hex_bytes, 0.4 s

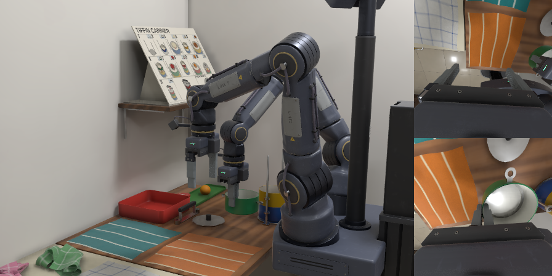R 85 505 1604, 0 100 -1, 57 0 82, 3. L -10 378 1417, 0 100 0, 47 0 88, 110. Base. Camera 625, 0 18 98, 100 -1 0

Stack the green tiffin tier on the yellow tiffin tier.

94A9316407F780AAF2FF7800800800800800800000800800800
